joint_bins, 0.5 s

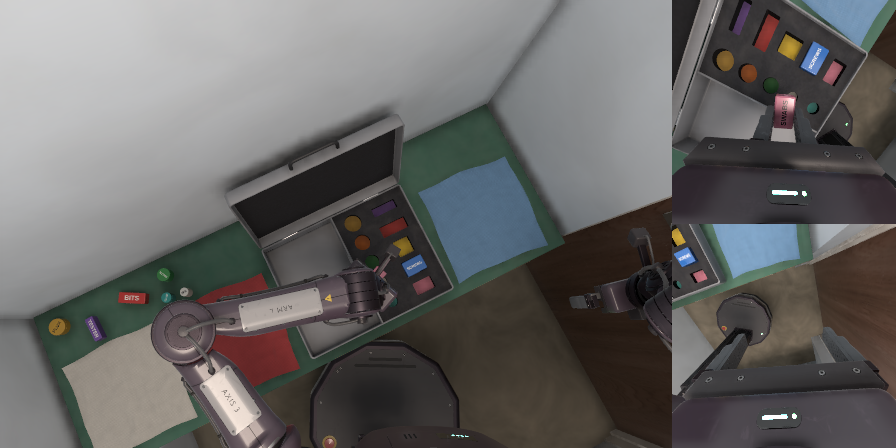R joints -6 132 18 120 -73 40 121, 388 -329 1133, 0 0 -100, 26 -97 0, 110. L joints 101 41 -108 123 -65 -9 130, 423 90 944, 20 -16 -97, -64 -77 0, 27. Torso joints 749. Base. Camera 335 175 2110, 18 0 -98, 2 -100 0

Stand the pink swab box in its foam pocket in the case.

127 127 128 129 129 127 129 255 119 71 135 96 137 140 90 57 130 128 128 128
